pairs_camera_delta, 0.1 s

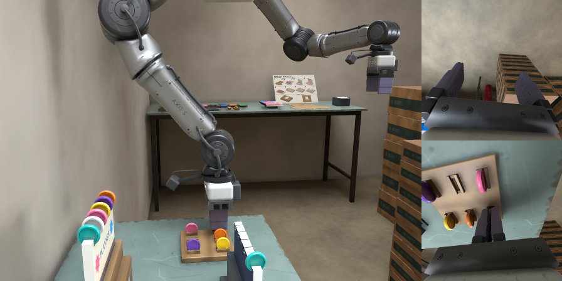R 17 184 813, 1 98 21, -10 -21 97, 4. L 538 -165 1163, 1 98 21, 9 -21 97, 94. Base. Camera 387, -1 -98 -21

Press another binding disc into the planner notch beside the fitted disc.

R: position x=+0 y=-6 z=-1 rotation rx=+0.1 ry=+0.0 rz=+0.0 grip=-4 | L: position x=+0 y=+0 z=+0 | base forward=+0 left=+0 turn_left=+0.0
